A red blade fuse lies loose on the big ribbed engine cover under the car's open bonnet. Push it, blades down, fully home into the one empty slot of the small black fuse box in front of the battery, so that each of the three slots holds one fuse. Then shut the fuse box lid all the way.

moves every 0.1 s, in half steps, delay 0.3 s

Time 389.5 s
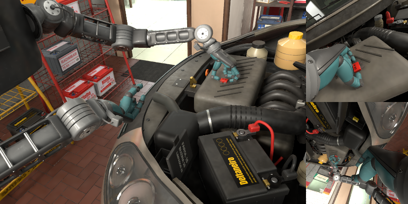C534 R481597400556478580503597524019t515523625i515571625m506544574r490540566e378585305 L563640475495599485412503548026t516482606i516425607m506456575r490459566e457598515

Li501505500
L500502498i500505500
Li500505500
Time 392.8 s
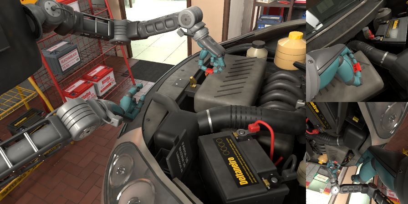C534 R481597400556478580503597524019t515523625i515571625m506544574r490540566e378586305 L543618458493599492417499556016t517477607i518438609m506455564r490457557e454594523

L427468432508512503500
L427468434508514503500
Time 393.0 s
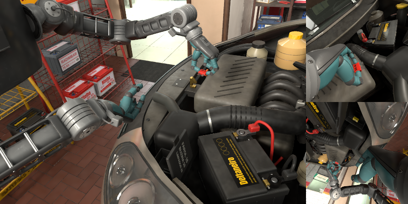C534 R481597400556478580503597524019t515523625i515571625m506544574r490540566e378586305 L535615451492600497420496560015t517476607i519437609m506455563r490457556e454594523

L427468434510514501500
L427466434510512501500
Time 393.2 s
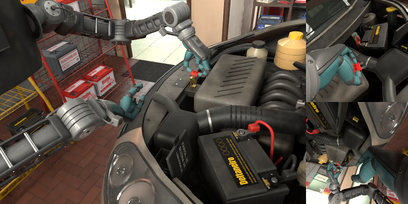C534 R481597400556478580503597524019t515523625i515571625m506544574r490540566e378586305 L527611444492600500423493563015t517476607i518437609m506455563r490457556e455594522

L425466432508512503500
L425468432508512503500
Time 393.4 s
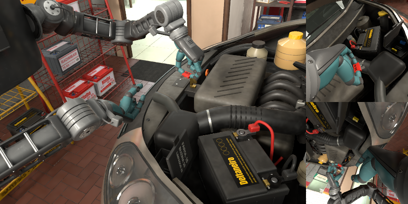C534 R481597400556478580503597524019t515523625i515571625m506544574r490540566e378585305 L518608437491600504426491567015t517476607i518437609m506455563r490457556e457594519

L430470436508512503500
L437472445508510503500
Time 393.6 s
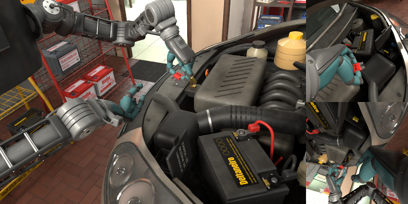C534 R481597400556478580503597524019t515523625i515571625m506544574r490540566e378586305 L510604430492599508429488569015t517476607i518437609m506455562r490457556e460594514

L450478457506508501500
L467486470504506500500e515486473
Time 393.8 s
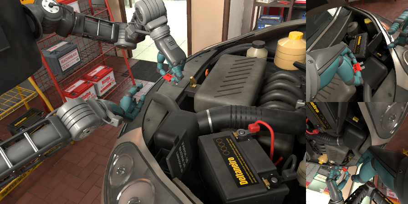C534 R481597400556478580503597524019t515523625i515571625m506544574r490540566e378586305 L502600423491599512432486572015t517476607i518437609m506455562r490457556e463595508

L482492484t499498498i501508497r500500499e511484491
L494496495502502502500t499500498i500506497m500500501
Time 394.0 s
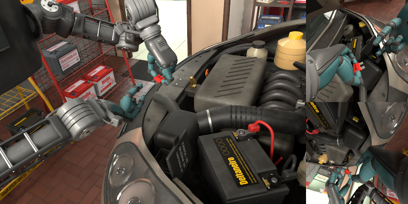C534 R481597400556478580503597524019t515523625i515571625m506544574r490540566e378586305 L495597416491598515435483574015t517476607i518437609m506455562r490457556e466594502

L500500500i500505498m500500502r500500501
Li501505498m500501503r500501502
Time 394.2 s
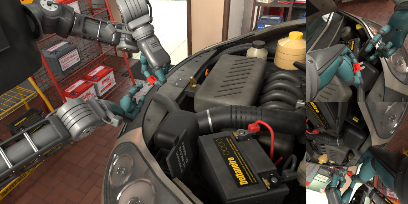C534 R481597400556478580503597524019t515523625i515571625m506544574r490540566e378585305 L491596413492598517437482575015t517476607i518437609m506455562r490457556e467593498

Lr500501503
R502500504t500505500i500495500 Lm500501502
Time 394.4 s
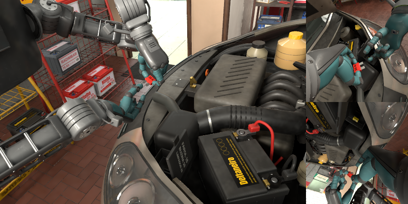C534 R481598400556478580503597524019t515523625i515571625m506544574r490540566e378586305 L490595412491598518437481576016t517477607i518437609m506455563r490457556e468592498

R503500510502500500500
R508498519506500501500t500503500i500499500
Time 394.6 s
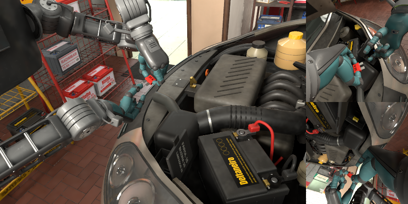C534 R481597400556478580503597524019t515523625i515571625m506544574r490540566e378585305 L490595412491598518438481576016t516478606i518438608m506455564r490457557e468592498

R511496529508502503500t501507499i501495499m500500499r500500499
R515494534508502503500t500501500i500499500m500500501r500500501
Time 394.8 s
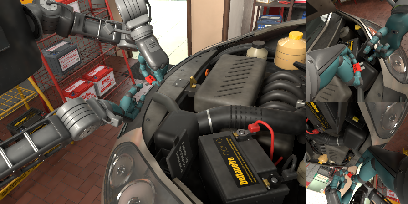C534 R481597400556478580503597524018t515524625i515570625m506544574r490540566e379585305 L490595412491598518438481576016t516478606i518438609m506456566r490458558e468592498

R517494532t500504499i500495499m500500499r500500499
R517494528502500500500t500498500i499500500m500500501r500500501
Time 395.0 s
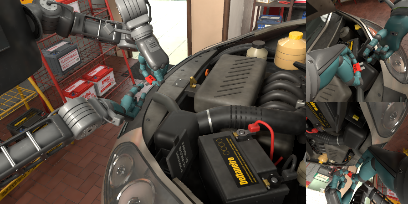C534 R482597402556477580503597526013t515527625i515567626m506543574r490540566e380586306 L490595412491598518438481576016t516478606i518438609m506456566r490458559e468592498

R516494524t500498500
R512496517
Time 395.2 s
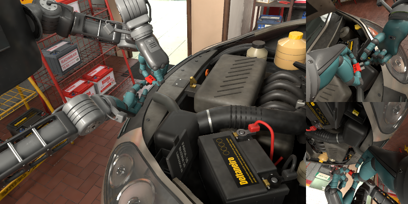C534 R483597406557475579502596529009t515530624i516565625m506543574r490540566e382587308 L490595412491598518438481576016t516478606i518438609m506456566r490458559e468592498

R509496513
R505498507t500504500i500496500
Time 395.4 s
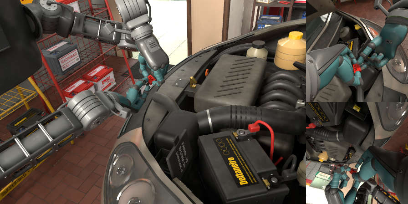C534 R485596409556475579502596529008t515530624i516564625m506543574r490540566e385587310 L490595412491598518438481576016t516478606i518438609m506456566r490458559e468592498

hold
Rt500504500
